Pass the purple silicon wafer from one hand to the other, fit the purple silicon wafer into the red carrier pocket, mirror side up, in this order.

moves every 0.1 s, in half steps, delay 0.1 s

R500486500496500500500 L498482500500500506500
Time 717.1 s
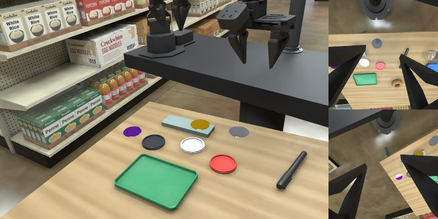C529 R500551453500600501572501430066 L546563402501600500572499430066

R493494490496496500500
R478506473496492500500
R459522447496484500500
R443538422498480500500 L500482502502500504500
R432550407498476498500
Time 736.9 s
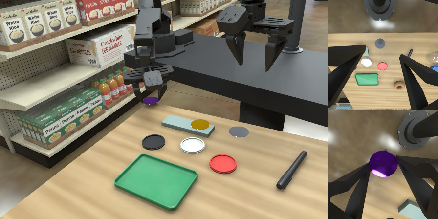C529 R480603444491599513596505528050 L543564403496600505573506432066

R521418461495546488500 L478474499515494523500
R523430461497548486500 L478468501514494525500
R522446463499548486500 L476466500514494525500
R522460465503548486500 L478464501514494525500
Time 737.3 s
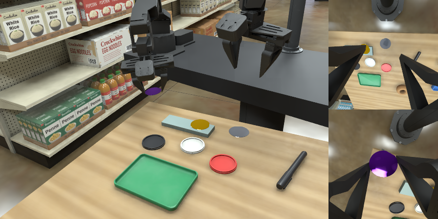C529 R483593440501599515600499503050 L540566403489599512574516434066

R522470467505548484500 L478464499514496525500
R522472469505548484500 L478464499514496525500
R520474469503548484500 L478466501514496525500
R520474469503548484500 L478466501514494525500
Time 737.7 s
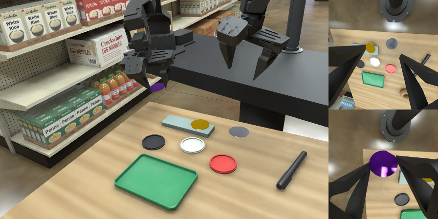C529 R487590436511598517598492480050 L537567403482597518574525437066

R520476469503548484500 L476466502514494525500
R520476467505548484500 L476466502514494527500
R520478467505548484500 L474464500514494527500
R520480467505548484500 L474464500514494525500
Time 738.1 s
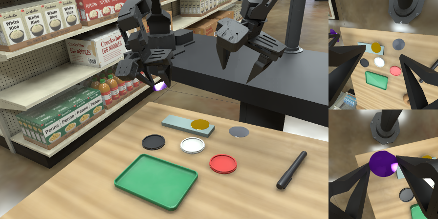C529 R490588433523596516588486455050 L534568404473593524573536442066

R520480467503548484500 L474464498514494525500
R522480467503548486500 L476466500514494525500
R522480467503548486500 L476468498512494525500
R522480465503548486500 L476468500512494525500
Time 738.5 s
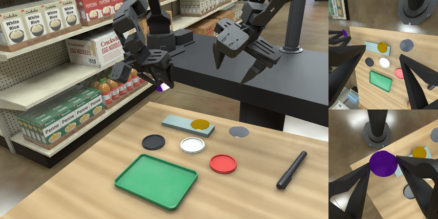C529 R494587429534593513572483433050 L530569404464588530570547446066

R520482463503550484500 L474468498512494525500
R520482463503550484500 L474468500515494523500
R521482461501550484500 L472472498515492523500
R521482461501548484500 L472476500515492521500
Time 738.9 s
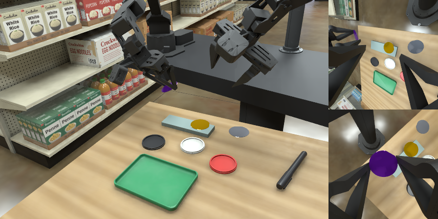C529 R497587425543590507550482415050 L526568405455583535567556451066

R520484463503548484500 L472482500515492521500
R520486467505548484500 L472488502515494521500
R520490469505548484500 L470496500513494519500
R520490469505548484500 L470502500513494517500
